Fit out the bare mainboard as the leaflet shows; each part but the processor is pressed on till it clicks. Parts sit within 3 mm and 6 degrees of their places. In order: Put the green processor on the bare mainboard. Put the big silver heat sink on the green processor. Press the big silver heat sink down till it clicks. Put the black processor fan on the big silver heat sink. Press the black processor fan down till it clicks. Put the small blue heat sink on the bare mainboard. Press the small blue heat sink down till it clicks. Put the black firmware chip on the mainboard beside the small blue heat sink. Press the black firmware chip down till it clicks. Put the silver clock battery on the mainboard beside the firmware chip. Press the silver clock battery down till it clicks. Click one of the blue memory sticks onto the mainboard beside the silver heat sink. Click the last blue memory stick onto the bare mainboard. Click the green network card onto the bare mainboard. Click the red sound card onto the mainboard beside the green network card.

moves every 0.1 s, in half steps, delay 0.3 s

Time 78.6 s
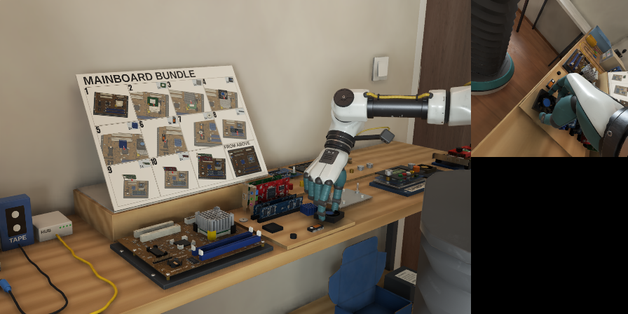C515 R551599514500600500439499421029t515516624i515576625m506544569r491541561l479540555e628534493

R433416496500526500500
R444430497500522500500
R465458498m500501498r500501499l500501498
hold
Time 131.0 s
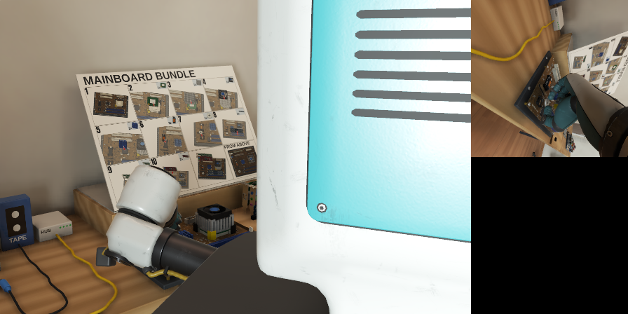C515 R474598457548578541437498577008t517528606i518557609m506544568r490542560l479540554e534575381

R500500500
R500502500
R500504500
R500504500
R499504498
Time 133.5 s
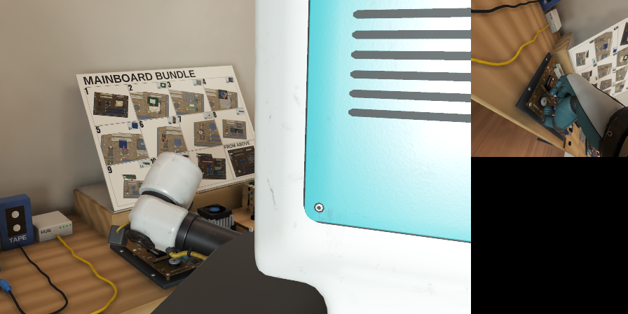C515 R475599456525594523437498578013t517528607i517567608m506544573r490541565l479539558e548572393

R504504488481502519500
hold
hold
hold
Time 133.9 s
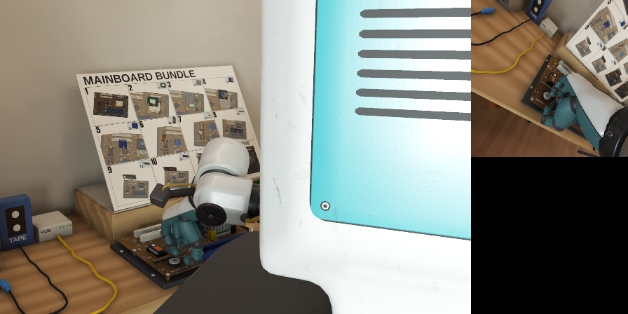C515 R477600453500600500438500578012t517528607i517567608m506543574r490541566l479539559e568560409

hold
hold
R500500500
R498500501
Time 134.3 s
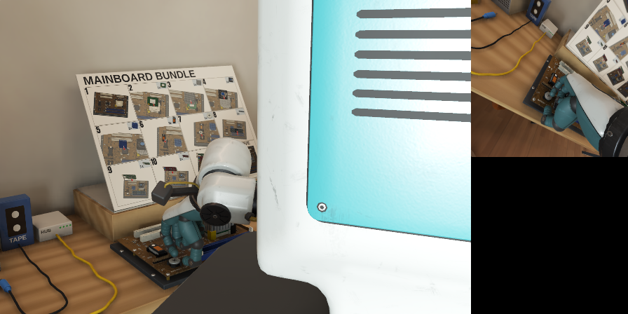C515 R476600452500600500438500578012t517528607i517567608m506543574r490541566l479539559e568560409

hold
R497498499
hold
hold
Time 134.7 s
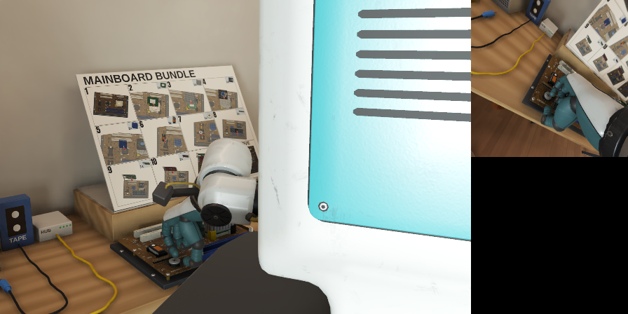C515 R476600453500600500438500578012t517528607i517567608m506543574r490541566l479539559e568560409

R499500496
R498504494
R498510494
R499512496
R501516496
R501520496
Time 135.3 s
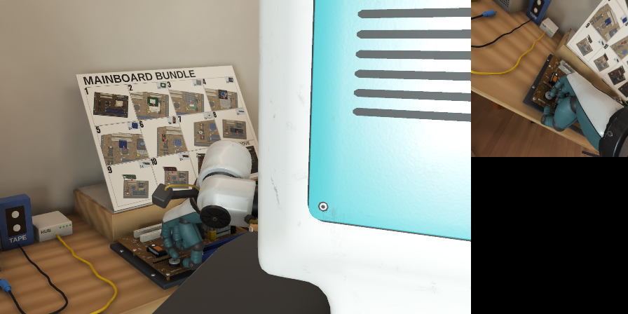C515 R476601452500600500438500578012t517528607i517566607m506543574r490541566l479539559e568561407

R501524496
R501528496i499500503
R502534493i499501505
R502538493
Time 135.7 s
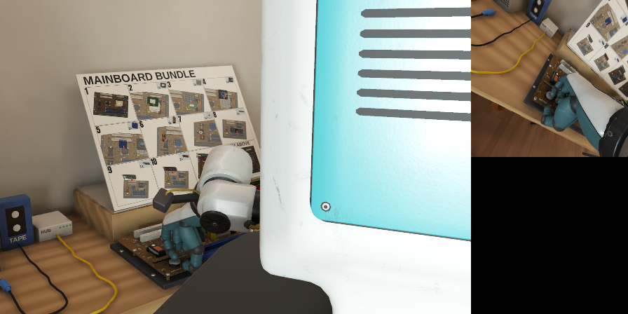C515 R476602453498600502438498578012t517528607i518566605m506543574r490541566l479539559e568561406

R504538492i499502507
hold
Ri498503509
hold
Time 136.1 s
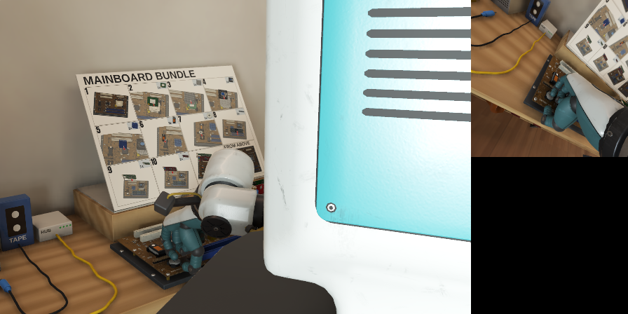C515 R476603453497600503438495578011t517528607i518565603m506543574r490541566l479539559e568562405

Ri498504510
R502516495495498493500i498505510
R496478501499498496500i498506510
R483444517503492503500
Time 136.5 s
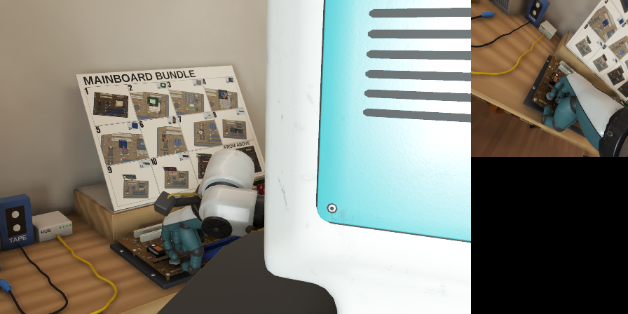C515 R476603453496600504438495578011t517528607i518564604m506543574r490541566l479539559e568562405

R462418537509482507500i499507504
R450410550512474510500i500499496
R442416557512472510500i501497494
R440424558512472510500
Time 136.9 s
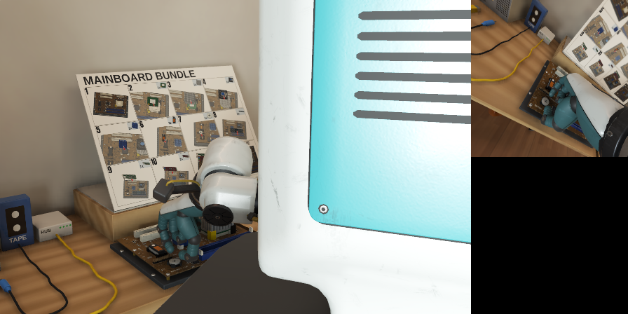C515 R472593457493600506434491574014t517528607i516570614m506543574r490541566l479539559e569555415

R446436551510476511500
R462456537507482508500
R481478517
R494492502
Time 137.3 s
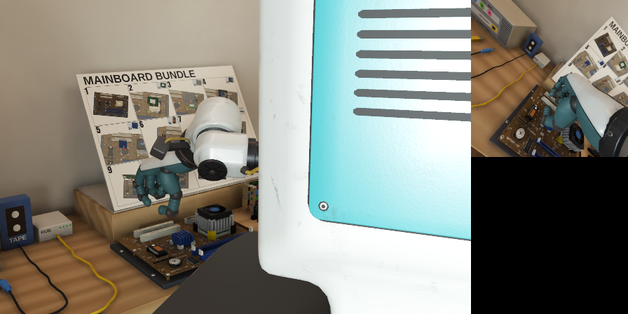C515 R461578469484598512422480559012t517528607i517567608m506543574r490541566l479539559e565544429

hold
hold
hold
hold
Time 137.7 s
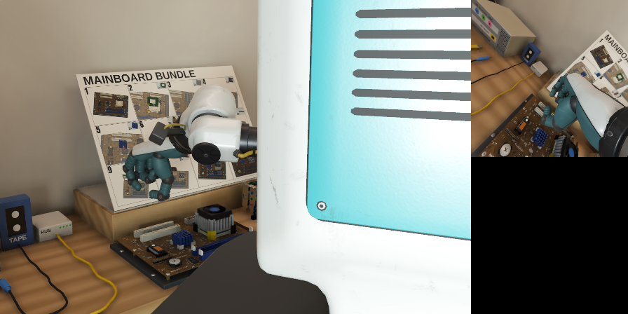C515 R458576471482598512420479556012t517528607i517567608m506543574r490541566l479539559e564542431

R499500496
hold
R497498497
R497496497
hold
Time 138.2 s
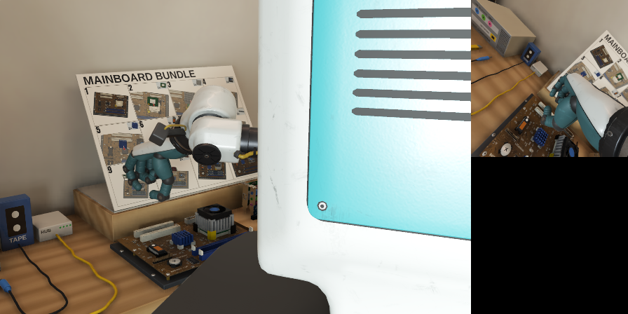C515 R458576471482598512420479556012t517528607i517567608m506543574r490541566l479539559e564542431

hold
B499498496
B497492483
B494484466
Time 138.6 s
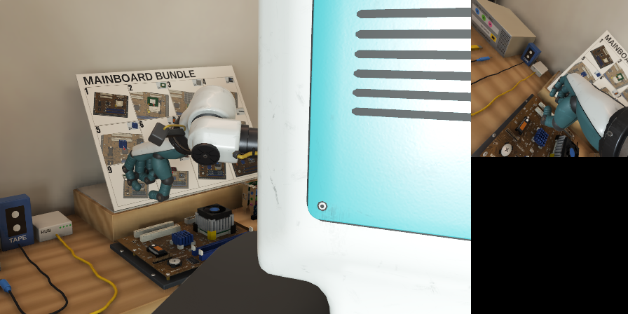C515 R458576471482598512420478556012t517528607i517567608m506543574r490541566l479539559e564543431

B490477451
B487472440
B486469433
B487469435
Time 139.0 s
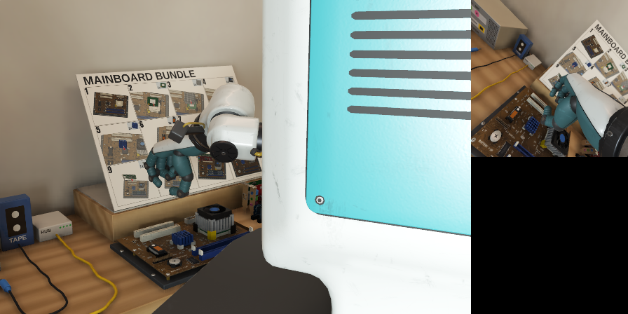C515 R475576481484598514425479563012t517528607i517567608m506543574r490541566l479539559e578542432

B488472441
B490478452
R494496494502500499500 B493485466
B497493484
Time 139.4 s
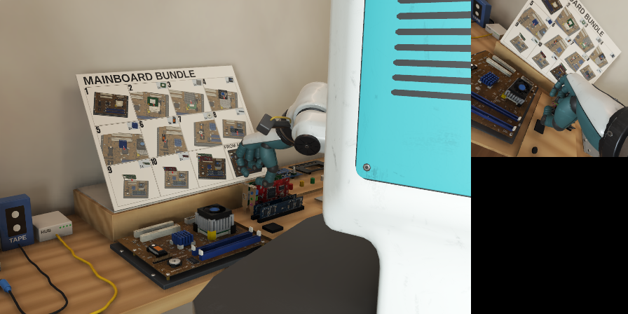C515 R517576497486598517439479576012t517528607i517567608m506543574r490541566l479539559e607543429

hold
hold
hold
hold
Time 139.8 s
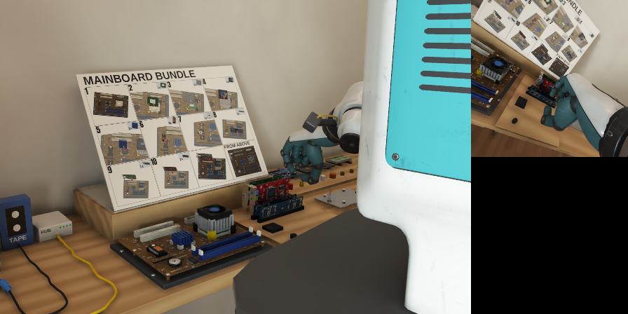C515 R531576499487598518444478580012t517528607i517567608m506543574r490541566l479539559e617543426

hold
hold
hold
hold
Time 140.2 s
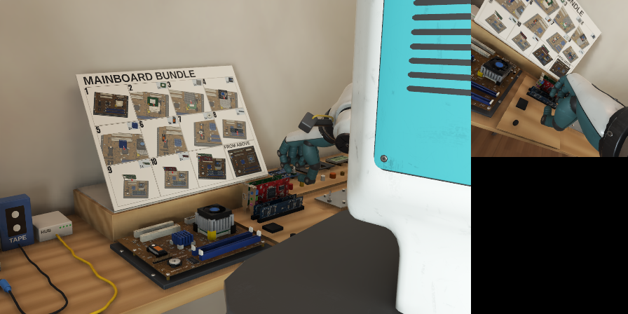C515 R531576500488598518444478580012t517528607i517567608m506543574r490541566l479539559e617543426

hold
Rt501498503i500502504
Rt501490512i498512513
Rt501475517i498527516
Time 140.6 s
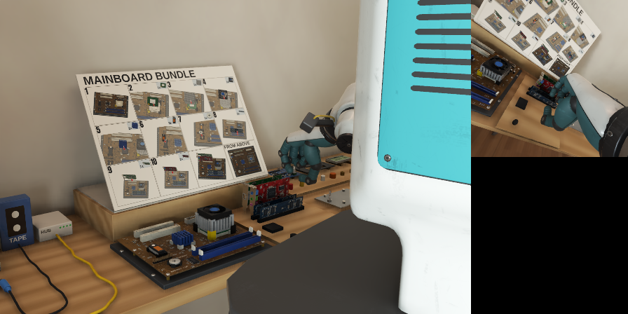C515 R531576500488598518444478580012t517528607i517567608m506543574r490541566l479539559e617543426

Rt499466513i499531511
Rt498470505i500525503
Rt497483500i500513499
Rt498493499i500505499
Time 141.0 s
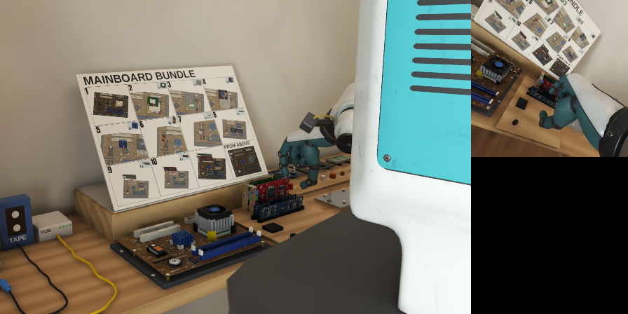C515 R531576500488598518444478580047t518506623i515592625m506543574r490541566l479539559e617543426

hold
R498498501t500505501i500497501
R497504516t500511501i500489501
R496512536t500512501i500489501
R492522562t500512500i500487500
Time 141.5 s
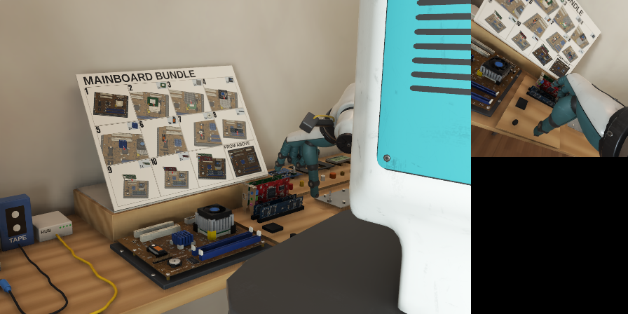C515 R531576500488598518444478580071t515488623i515605624m506543574r490541566l479539559e617543426

R488532581t500512500i500488500
R487542583500502500500t500512500i500487500
R490544572t500513500i500487500
R493542547t500512500i500488500
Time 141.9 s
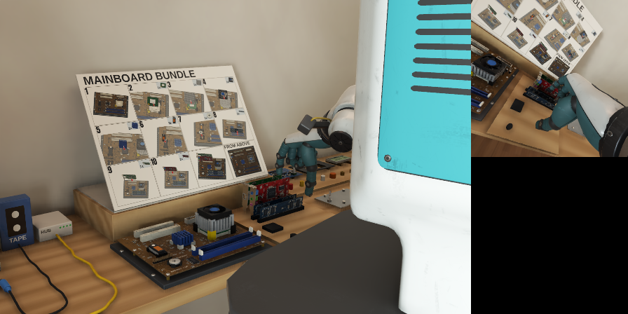C515 R530580509488598518444478580050t515503624i515591625m506543574r490541566l479539559e606550427

R497536522t500510500i500488500
R499522504t500509500i500488500
Rt500509500i500489500
R499498498t500510500i501489500
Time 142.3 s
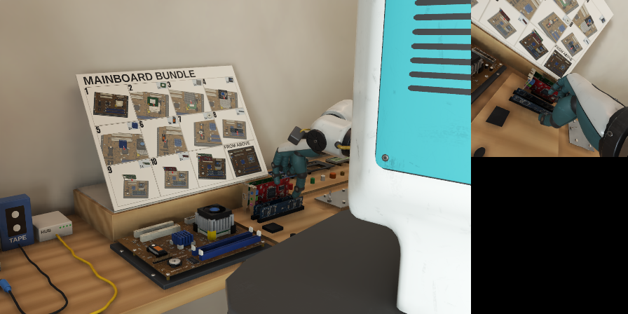C515 R528589522488598517444479580027t515517625i515575625m506543574r490541566l479539559e593555429

Rt500511500i500495500
Rt500504500i500496500
Rt500504500
Rt500503499i501495499
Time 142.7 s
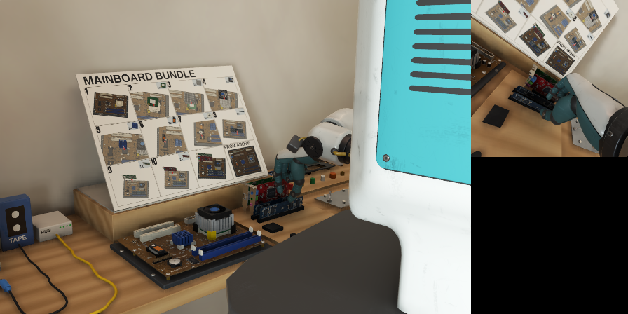C515 R528591522488598518444478580009t515528625i516562626m506543574r490541566l479539559e593556428

R501494497t500502500i500499500
R503492497
hold
hold
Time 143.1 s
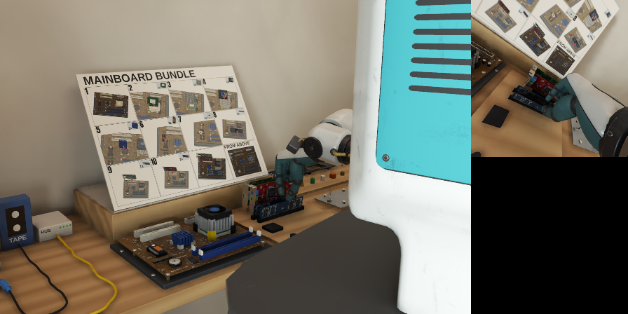C515 R528591523488598518444478580002t515534624i516558625m506543574r490541566l479539559e593555428

hold
R501512497
R504526499500498500500
R503530497
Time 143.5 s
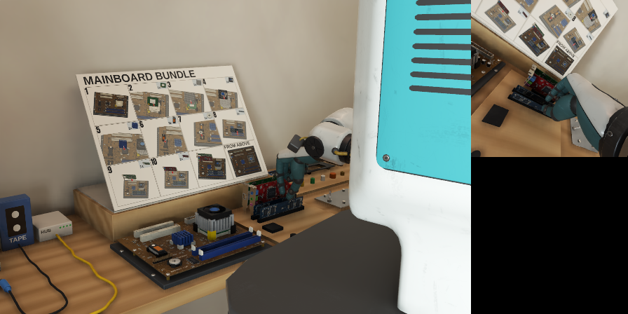C515 R529591522488598518444478580002t515534625i516559625m506544574r490541566l479539559e593555428

R501520497
R499510498
R499502498
hold
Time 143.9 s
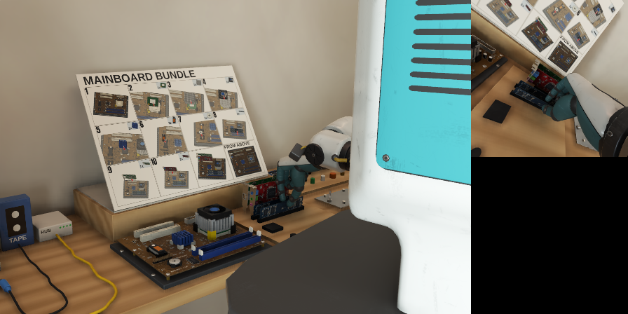C515 R529596522488598518444478580002t515534625i516559625m506544574r490541566l479539559e592557427

hold
Rt500506500i501495500
hold
Rt500506500i501495500
